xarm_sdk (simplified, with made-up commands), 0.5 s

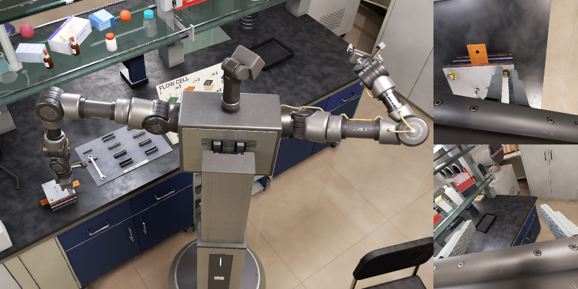R 404 -540 644, 93 -22 -29, -28 -94 -18, 110. L 57 681 87, 0 1 -100, -96 -28 0, 11. Base. Camera -1045 56 1710, 65 -1 -76, 3 -100 3
right.set_servo_cartesian([404.3, -540.0, 643.7, -148.9, -70.2, -46.2])
right.set_gripper_position(850)
left.set_servo_cartesian([57.1, 681.3, 87.1, -179.9, 0.3, -73.7])
left.set_gripper_position(89)
base.move(0.0, 0.0, 0.0)

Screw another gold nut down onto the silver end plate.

right.set_servo_cartesian([404.2, -540.3, 643.7, -148.8, -70.2, -46.3])
left.set_servo_cartesian([56.9, 680.5, 87.0, -180.0, 0.0, -76.5])
left.set_gripper_position(205)
